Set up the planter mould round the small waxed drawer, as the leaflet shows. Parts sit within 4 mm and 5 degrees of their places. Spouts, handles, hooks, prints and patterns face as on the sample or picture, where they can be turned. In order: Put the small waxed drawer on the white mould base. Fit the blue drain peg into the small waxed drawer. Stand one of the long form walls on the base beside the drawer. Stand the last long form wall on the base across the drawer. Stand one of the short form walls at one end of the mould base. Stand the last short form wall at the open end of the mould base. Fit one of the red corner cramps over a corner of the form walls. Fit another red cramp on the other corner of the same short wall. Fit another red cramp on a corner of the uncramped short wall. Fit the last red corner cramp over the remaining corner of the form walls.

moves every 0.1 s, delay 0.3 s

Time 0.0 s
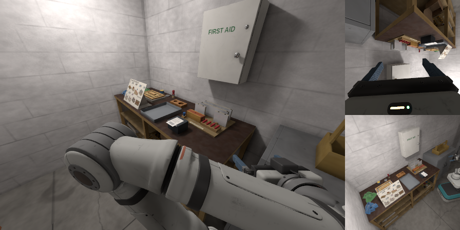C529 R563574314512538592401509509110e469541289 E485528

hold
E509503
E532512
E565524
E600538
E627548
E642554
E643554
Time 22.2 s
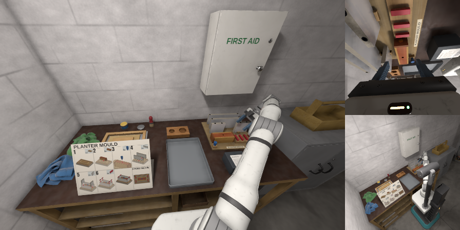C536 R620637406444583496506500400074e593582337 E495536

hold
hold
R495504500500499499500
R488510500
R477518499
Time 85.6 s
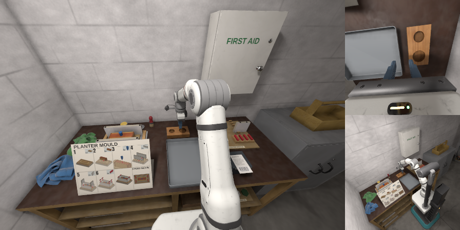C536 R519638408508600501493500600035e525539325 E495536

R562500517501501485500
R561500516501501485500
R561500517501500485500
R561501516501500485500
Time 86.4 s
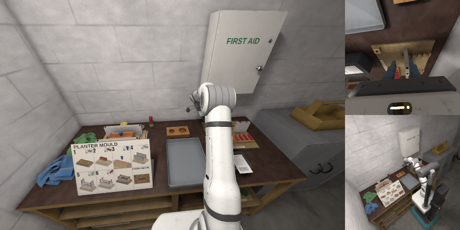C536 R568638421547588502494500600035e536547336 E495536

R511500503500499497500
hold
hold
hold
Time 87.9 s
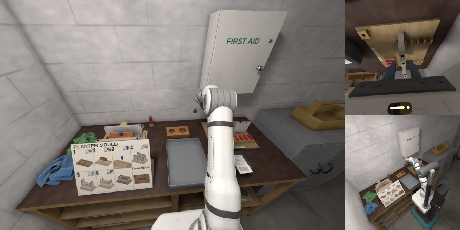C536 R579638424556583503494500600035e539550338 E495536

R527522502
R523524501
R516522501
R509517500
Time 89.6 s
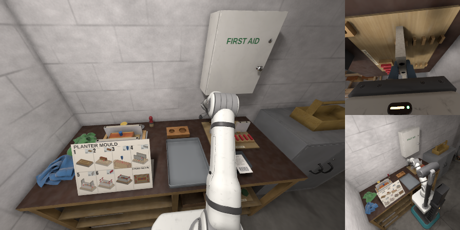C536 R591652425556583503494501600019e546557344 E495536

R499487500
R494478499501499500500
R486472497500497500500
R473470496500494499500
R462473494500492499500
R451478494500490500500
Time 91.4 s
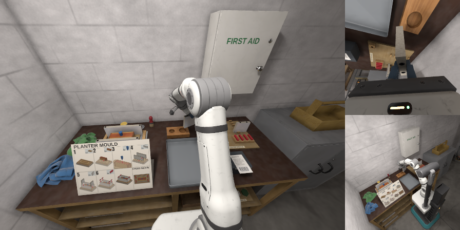C536 R527623416548583529447501585019e519534317 E495536

R440492492500488501500
R440495491500487501500
R440498492500487500500
R440500492500487500500
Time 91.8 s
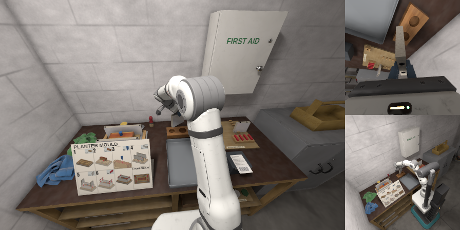C536 R504617413543583537434501575019e512533312 E495536

R440500491500488500500
R440500491500488500500
R440499491500487500500
R439500491500487501500
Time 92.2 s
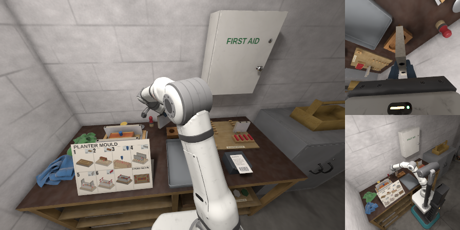C536 R479616410535583544421501562019e503534311 E495536

R440499491500487501500
R440500491500488500500
R439500491500487500500
R439500491500487500500
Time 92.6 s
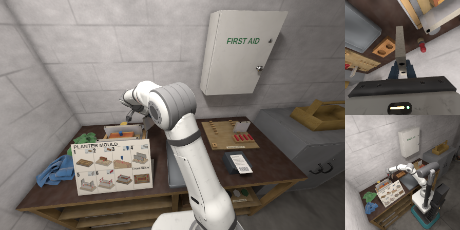C536 R455616406527583549412501547019e494538310 E495536

R440499490500487501500
R440499490500488501500
R440499490500488501500
R440500491500487500500
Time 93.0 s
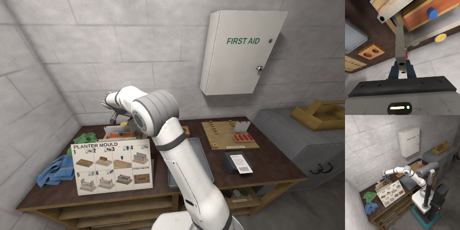C536 R430616403518583553405501531019e484544311 E495536

R439500491501487500500
R439500490501487500500
R441500490500487501500
R448503491500488501500
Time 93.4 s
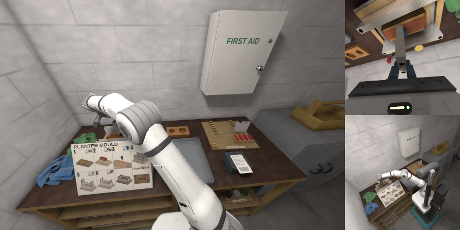C536 R406616399508583555401501514019e472554311 E495536

R457506493500490500500
R472508495500492500500
R484507498500495500500
R495503500
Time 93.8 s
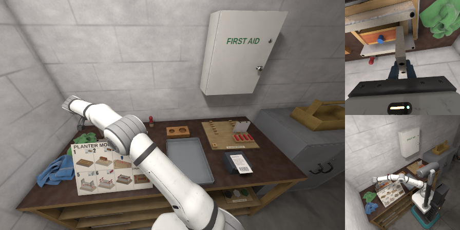C536 R381618395498583556400501496019e460567312 E495536

R498501500500499501500
hold
hold
hold
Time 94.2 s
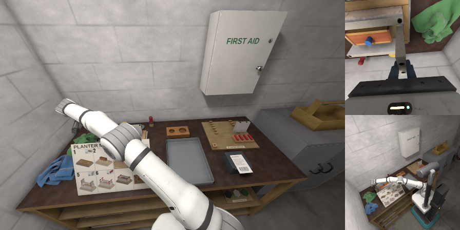C536 R377620394496583555400501491019e458571312 E495536

hold
hold
R500501499
R500504499
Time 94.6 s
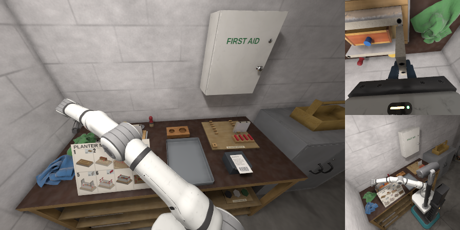C536 R377620394495583555400500490019e458571312 E495536

R500510499
R500516500
R500525500
R500531500
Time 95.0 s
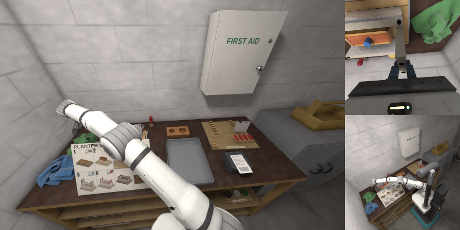C536 R377622394495583555400500491019e458570312 E495536

R500535499
R500535499
R500530500
R500522500
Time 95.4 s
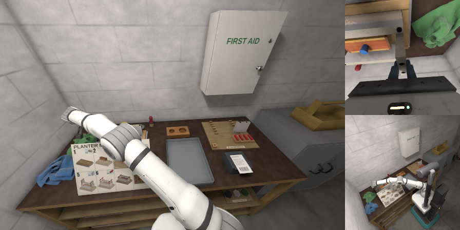C536 R377634394495583555400500491019e458572313 E495536

R501515499
R501512499
R500509500
R500506500
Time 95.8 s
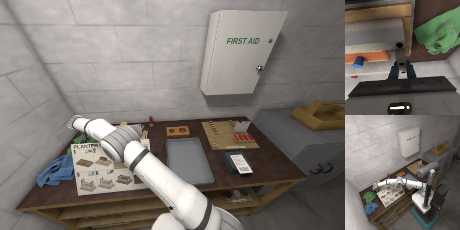C536 R377644394495583555400500490019e456575314 E495536

hold
hold
hold
R500500500500500499513
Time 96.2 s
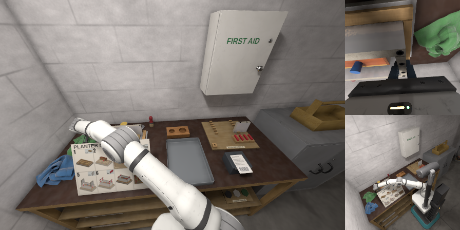C536 R377647394495583555400500490019e456576314 E495536

hold
hold
hold
hold
hold
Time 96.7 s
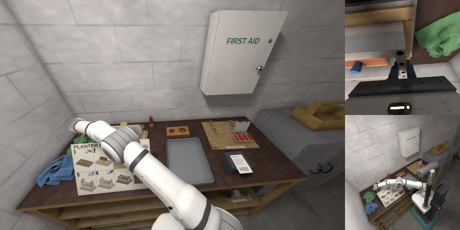C536 R377647394496583555400501490029e456576314 E495536

hold
hold
hold
hold
R500494500
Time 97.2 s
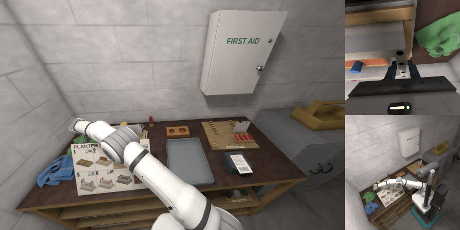C536 R377647394496583555400501490032e456576314 E495536

R501487500
R502476500
R506470500500501501503
R517470501500503500500
R530475503500505500500
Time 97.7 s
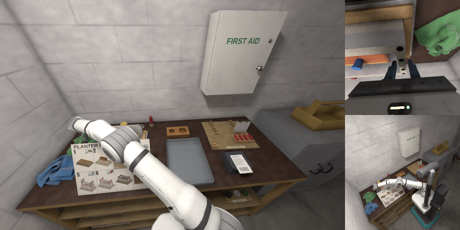C536 R377642394495583555400501490032e457575314 E495536

R544485506500508500500
R554493507500510500500
R560498507500511500500
R562498507500511500500
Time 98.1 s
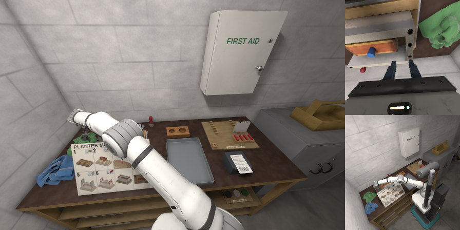C536 R388632396498583556400500497035e464563312 E495536

R562499507500511499500
R562499507500511499500
R561499507500511500500
R562498507500511500500
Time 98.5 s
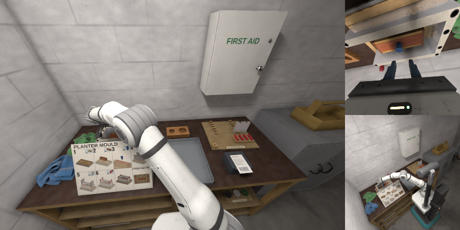C536 R415632399508583555401500514035e476550312 E495536

R562499507500511500500
R561499507500512499500
R561499507500512499500
R561499507500511499500
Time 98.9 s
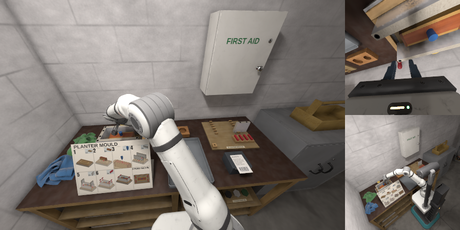C536 R437631401515583554404500527035e488542311 E495536

R562499507500511500500
R562498506500511500500
R561499506500511500500
R561499506500511499500
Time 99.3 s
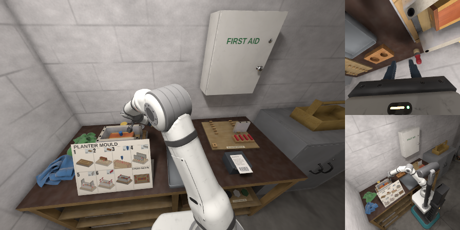C536 R465631404524583550410500543035e498536311 E495536

R561499507500511499500
R561499507500511500500
R561499506500511500500
R561500506500511500500
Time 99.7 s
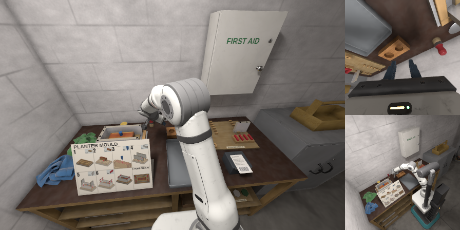C536 R487631407531583547416500555035e507533311 E495536

R561501506500511499500
R561502506500511499500
R561502506500511499500
R561502506500511500500
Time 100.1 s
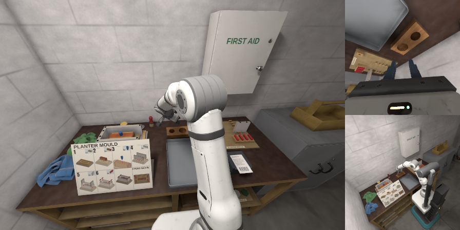C536 R512631409537583542426500567035e516532312 E495536

R561502506500511500500
R561503506500511500500
R561503506500511499500
R561503506500511499500
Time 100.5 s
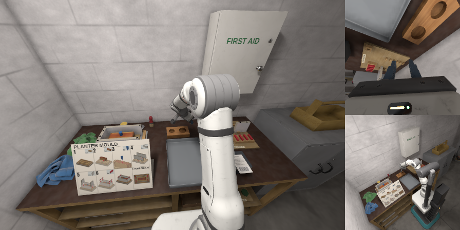C536 R540632412544583534438500579035e524532315 E495536

R561502506500511499500
R560503505500511500500
R560502506500511500500
R560503506500511500500
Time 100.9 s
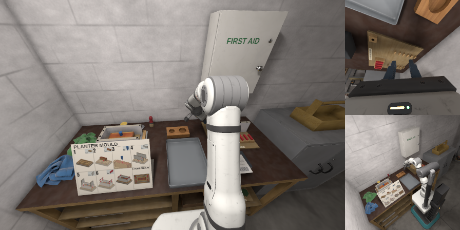C536 R561633414549583528450501586035e533534320 E495536

R561502506500511499500
R560503505500511499500
R560503505501511499500
R560503506501511500500
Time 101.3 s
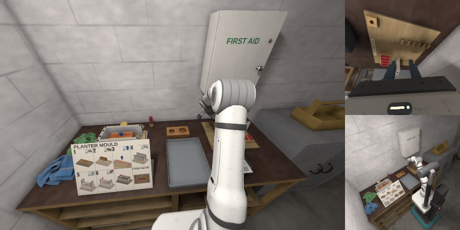C536 R589635417553583519466501594035e542539326 E495536

R561502506500511500500
R560502505500511500500
R555503505500510499500
R549502504500509499500
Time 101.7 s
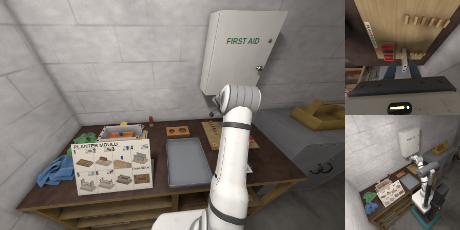C536 R613636419555583510481501598035e553547332 E495536

R536501504500506499500
R523501502501504500500
R510500501
hold
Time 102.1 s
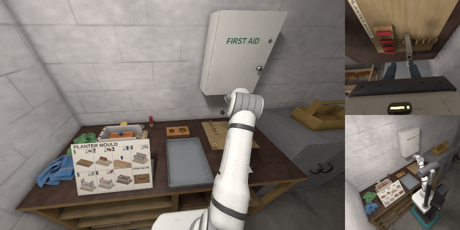C536 R630637420556583504491501600035e563556338 E495536

R501499500500500499500
hold
hold
hold
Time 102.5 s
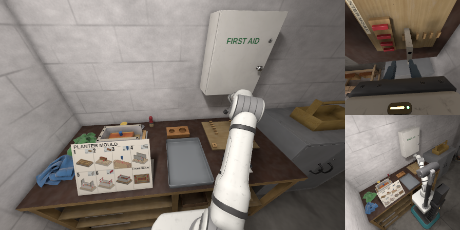C536 R633637421556583504493500600035e565558338 E495536

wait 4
R504500504
R510501509500499500500
R517505515500498500500
R520511517500497500500
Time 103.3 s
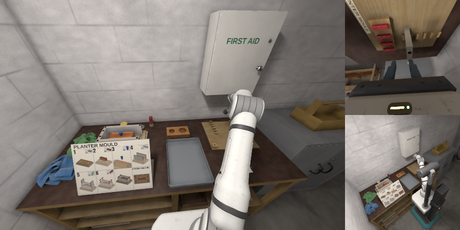C536 R634637422556583504493500600035e565558339 E495536

R517520514
R512527508500499500500
R507527503
R504523501
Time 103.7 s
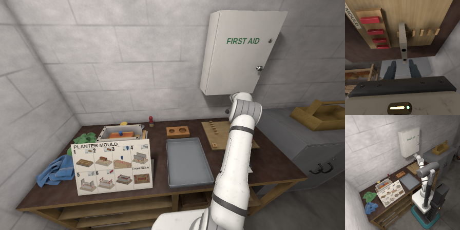C536 R641643427556583505490500599035e569567343 E495536

R502516500
R501510500
R500505500
R500502500
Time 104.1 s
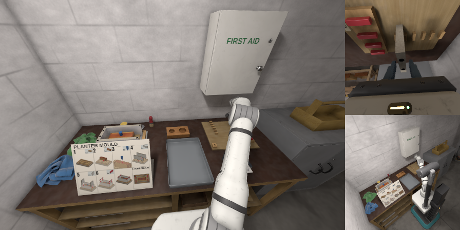C536 R642651428556583505490500599035e571572346 E495536

hold
R500499500500500500465
hold
hold
hold
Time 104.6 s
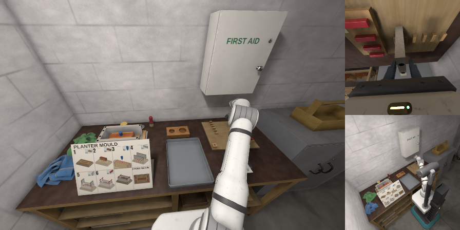C536 R642652428556583506490500599035e571573346 E495536

hold
hold
hold
hold
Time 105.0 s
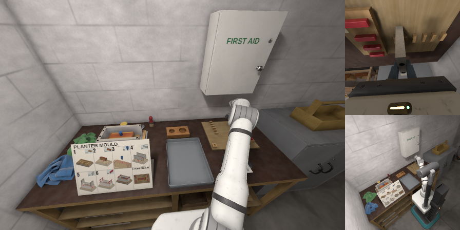C536 R642652428556583506490500599019e571573346 E495536

R500494500
R499487500
R494477499500499500500
R486471498500497500500
R473470496500494500500
R462473494500491500500
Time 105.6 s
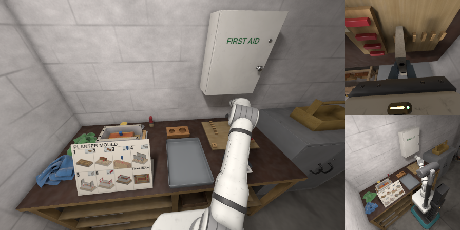C536 R642648428556583506489500599019e571571345 E495536

R451477493500489500500
R445479493500488500500
R443481493500487500500
R443482492500487500500
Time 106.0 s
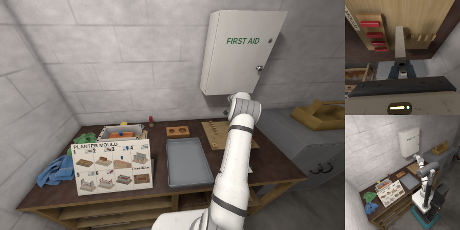C536 R628637426555583512478500598019e562557338 E495536

R443482492500487500500
R442482492500487501500
R442481492500487501500
R443482492499487500500
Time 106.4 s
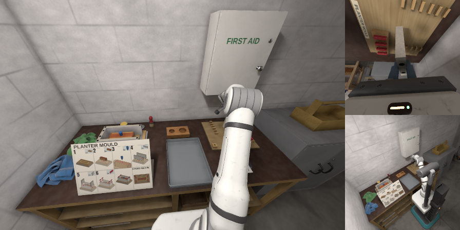C536 R604630423552582522460500592019e551543329 E495536

R443482493499488500500
R442482493500488500500
R442483492500487501500
R441486492500487500500
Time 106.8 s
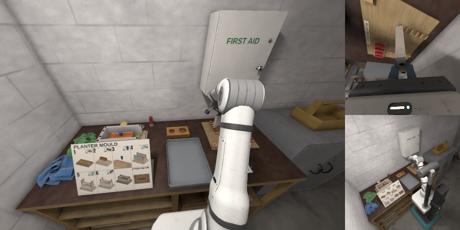C536 R584623420548582530446501584019e541535319 E495536

R441491492500487500500
R440495492500487500500
R440497491500487501500
R439499491500487501500
